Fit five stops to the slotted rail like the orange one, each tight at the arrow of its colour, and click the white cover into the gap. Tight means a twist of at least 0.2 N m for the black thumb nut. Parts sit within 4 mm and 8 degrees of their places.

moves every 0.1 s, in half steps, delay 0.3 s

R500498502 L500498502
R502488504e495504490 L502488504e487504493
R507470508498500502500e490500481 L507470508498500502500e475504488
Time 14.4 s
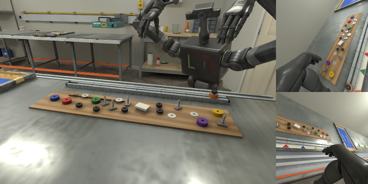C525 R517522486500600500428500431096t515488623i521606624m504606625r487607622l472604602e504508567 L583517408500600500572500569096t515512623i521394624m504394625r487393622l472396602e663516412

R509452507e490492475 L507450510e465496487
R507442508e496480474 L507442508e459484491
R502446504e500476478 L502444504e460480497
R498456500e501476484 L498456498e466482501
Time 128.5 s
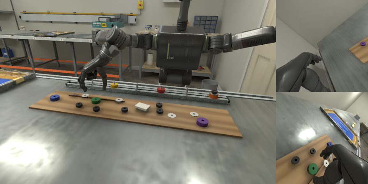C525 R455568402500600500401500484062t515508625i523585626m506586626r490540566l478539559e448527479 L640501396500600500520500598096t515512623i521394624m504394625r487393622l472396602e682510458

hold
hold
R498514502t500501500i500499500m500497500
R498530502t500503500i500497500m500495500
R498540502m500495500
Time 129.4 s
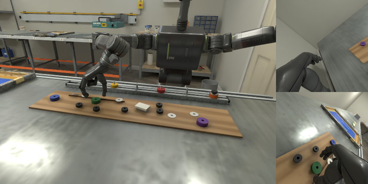C525 R455577402500600500401500484054t515511625i523582626m506580626r490540566l478539559e448531479 L640501396500600500520500598096t515512623i521394624m504394625r487393622l472396602e682510458

R500504502t500504500i500495500m500494500
Rt500504500i500494500m500494500
Rt500505500i500494500m500494500
Rt500505499i500494499m500499499
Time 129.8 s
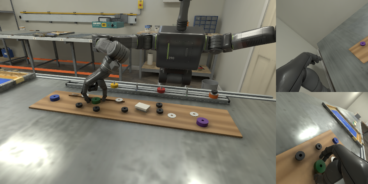C525 R455581402500600500401500484043t515516625i523576626m506572626r490540566l478539559e448533479 L640501396500600500520500598096t515512623i521394624m504394625r487393622l472396602e682510458

Rt499505499i500494499
Rt499500500i500494500
Ri500501500m500499500
Rt501505500i500499500m500497500r500500499
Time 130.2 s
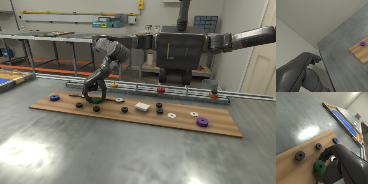C525 R455581402500600500401500484034t515520624i523569625m506570625r490540566l478539559e448533479 L640501396500600500520500598096t515512623i521394624m504394625r487393622l472396602e682510458

Rt501510498i500498499m500495499r500500497l501500498
Rt501508498m500497499
R498484502t500507499i500496499m500495499r500500497l501500497
R498460502t500507499i499495499r500500497
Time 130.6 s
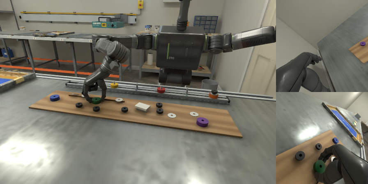C525 R455581402500600500401500484032t515521625i524569625m506568625r490541565l479539559e448533479 L640501396500600500520500598096t515512623i521394624m504394625r487393622l472396602e682510458

R500434502l500500498
R504420504i499496499r500500497l500500498
R527426508500494500500t500509498l500500498e508460497
R561448513500482500500t501510498i500495499r500501497l500501498e510454497
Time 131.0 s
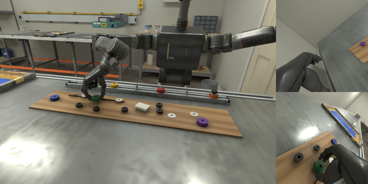C525 R455574402500600500401500484031t515521624i524568625m506568625r490540561l479539556e448530479 L640501396500600500520500598096t515512623i521394624m504394625r487393622l472396602e682510458

R590472517500474500500t501511498m500495498l500501498e512448499
R604488520500472500500r500501498e515458493
R608494522500470500500i499495499r500501498l500501498e519464488
R610498524500468500500e523470484
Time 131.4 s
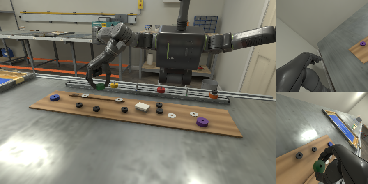C525 R466563404500600500403500474031t515522624i524568625m507568626r490541558l479540553e450521479 L640501396500600500520500598096t515512623i521394624m504394625r487393622l472396602e682510458

R608496524500468500500
R608498524500470498500r499501499e532476475
R610498522500470498500e540468473
R610496522500470498500e542474471
